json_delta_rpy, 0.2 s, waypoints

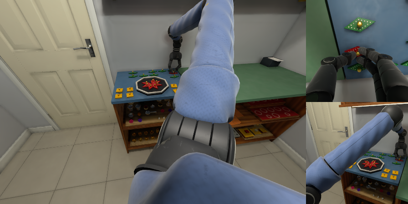R 371 -1109 812, 1 0 -100, 90 43 0, 2, tips 0 -13 176, 15 13 179, -15 9 177. Base. Head -64 39. Camera 90 -86 1271, 34 -69 -63, -90 -44 0

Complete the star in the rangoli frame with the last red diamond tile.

{"arm": {"position": {"x": 1.9, "y": 3.2, "z": 19.4}, "rotation": {"roll": 0.1, "pitch": 0.1, "yaw": -1.5}, "grip": 0.00, "thumb": {"thumb_x": 0.0, "thumb_y": 3.3, "thumb_z": -1.3}, "index": {"index_x": 0.0, "index_y": -4.2, "index_z": -1.4}, "middle": {"middle_x": 0.0, "middle_y": 0.1, "middle_z": 0.0}}}
